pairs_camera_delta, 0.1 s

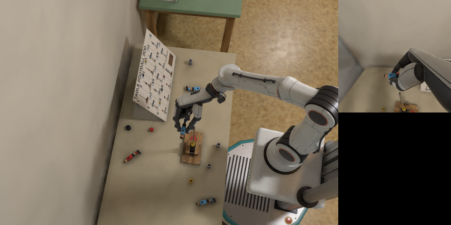R 61 67 1413, -17 88 44, -97 -23 10, 2, tips 21 50 176, 23 83 178, 10 64 89, -15 61 79, -31 59 72. Base. Camera 1759, -4 -36 -93

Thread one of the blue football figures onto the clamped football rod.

position x=+34 y=-24 z=+5 rotation rx=-0.3 ry=-0.4 rz=-4.1 grip=-2 thumb thumb_x=+2 thumb_y=+16 thumb_z=-5 index index_x=+3 index_y=-17 index_z=-6 middle middle_x=+0 middle_y=+0 middle_z=+0 ring ring_x=+0 ring_y=+0 ring_z=+0 little little_x=+1 little_y=+0 little_z=+0 | base forward=+0 left=+0 turn_left=+0.0
